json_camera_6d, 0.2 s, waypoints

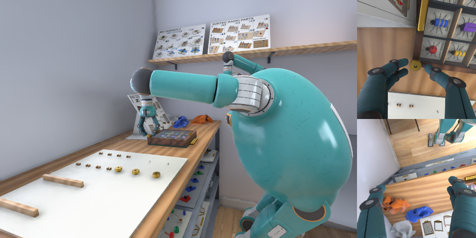R 324 -165 1173, 3 98 17, -52 17 -84, 126, tips 0 -75 146, 12 74 147, -12 74 147. L -156 75 945, 3 98 18, 97 1 -25, 33, tips 0 26 145, 12 -25 147, -12 -25 146. Base. Camera 299, -3 -98 -17
{"right": {"position": [0.324, -0.165, 1.173], "rotation": [0.855, 0.063, -0.514, -0.517, 0.165, -0.840], "gripper": 0.126, "thumb": [0.000, -0.075, 0.146], "index": [0.012, 0.074, 0.147], "middle": [-0.012, 0.074, 0.147]}, "left": {"position": [-0.156, 0.075, 0.945], "rotation": [0.253, -0.182, 0.950, 0.967, 0.012, -0.255], "gripper": 0.033, "thumb": [0.000, 0.026, 0.145], "index": [0.012, -0.025, 0.147], "middle": [-0.012, -0.025, 0.146]}, "base": [0.000, 0.000, 0.000]}

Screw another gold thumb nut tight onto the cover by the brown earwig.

{"right": {"position": [0.324, -0.165, 1.173], "rotation": [0.855, 0.064, -0.514, -0.517, 0.165, -0.840], "gripper": 0.126, "thumb": [0.000, -0.075, 0.146], "index": [0.012, 0.074, 0.147], "middle": [-0.012, 0.074, 0.147]}, "left": {"position": [-0.155, 0.059, 0.936], "rotation": [0.236, -0.182, 0.954, 0.971, 0.009, -0.238], "gripper": 0.033, "thumb": [0.000, 0.026, 0.145], "index": [0.012, -0.025, 0.146], "middle": [-0.012, -0.025, 0.146]}, "base": [0.000, 0.000, 0.000]}
